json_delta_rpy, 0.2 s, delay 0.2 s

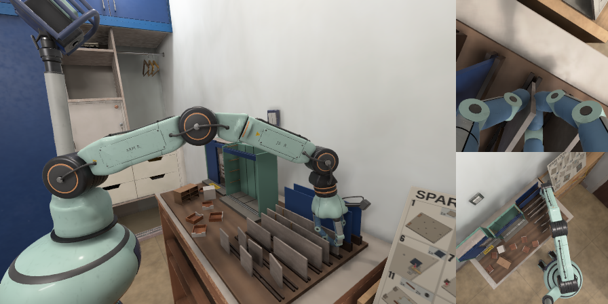R 606 -393 66, 11 -14 -98, -99 0 -11, 2, tips 0 -11 147, 7 5 146, -6 6 146. Base. Camera 77 -717 476, 49 85 -21, 85 -51 -8

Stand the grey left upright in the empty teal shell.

{"arm": {"position": {"x": -3.6, "y": 12.4, "z": 33.7}, "rotation": {"roll": 3.6, "pitch": 0.0, "yaw": 0.5}, "grip": 0.00}}
